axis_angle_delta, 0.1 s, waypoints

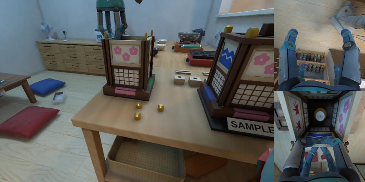R 527 -287 178, 2 -2 -100, 17 99 -2, 12, tips 0 -13 123, 13 0 122, 0 13 123, -13 0 123. L 338 407 332, 0 0 -100, 0 -100 0, 126, tips 0 73 123, 73 0 123, 0 -73 123, -73 0 123. Base. Head -41 30. Camera 146 -59 228, 66 -57 -50, -65 -76 0

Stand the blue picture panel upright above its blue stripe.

right position: 0.0 0.0 0.1; rotation: 0.00 -0.13 -0.99 0.5; gripper: 2.1; thumb: 0.0 -0.4 -0.1; index: 0.4 0.0 -0.1; middle: 0.0 0.4 -0.1; ring: -0.4 0.0 -0.1
left position: -0.1 0.1 0.0
head: 0.5 -0.1
